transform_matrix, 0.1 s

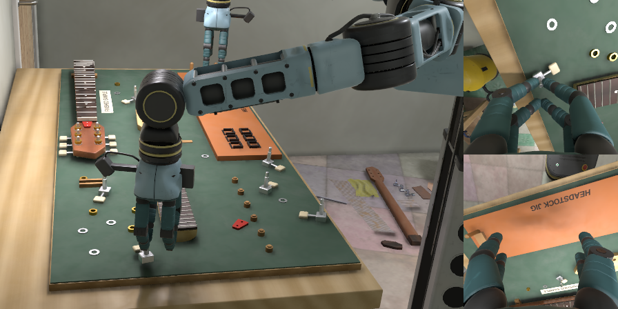R 514 -233 124, 0 0 -100, -9 100 0, 112, tips 19 -66 131, 19 66 131, -19 66 131, -19 -66 131. L 472 563 61, 0 0 -100, 5 -100 0, 3, tips 19 9 131, 19 -10 131, -19 -5 130, -19 6 130. Base. Camera 288 1394 574, 9 -91 -40, -99 -13 7
right matrix: -0.996 -0.090 0.000 0.514 -0.090 0.996 -0.002 -0.233 0.000 -0.002 -1.000 0.124; gripper: 0.112; thumb: 0.019 -0.066 0.131; index: 0.019 0.066 0.131; middle: -0.019 0.066 0.131; ring: -0.019 -0.066 0.131
left matrix: 0.999 0.054 -0.003 0.472 0.054 -0.999 0.001 0.563 -0.003 -0.001 -1.000 0.061; gripper: 0.003; thumb: 0.019 0.009 0.131; index: 0.019 -0.010 0.131; middle: -0.019 -0.005 0.130; ring: -0.019 0.006 0.130
base: 0.000 0.000 0.000

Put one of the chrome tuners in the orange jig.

right matrix: -0.996 -0.090 0.000 0.513 -0.090 0.996 -0.002 -0.233 0.000 -0.002 -1.000 0.125
left matrix: 0.998 -0.058 -0.004 0.466 -0.058 -0.998 -0.014 0.533 -0.004 0.015 -1.000 0.085; gripper: 0.000; thumb: 0.019 0.002 0.128; index: 0.019 0.001 0.127; middle: -0.019 0.003 0.127; ring: -0.019 -0.001 0.127
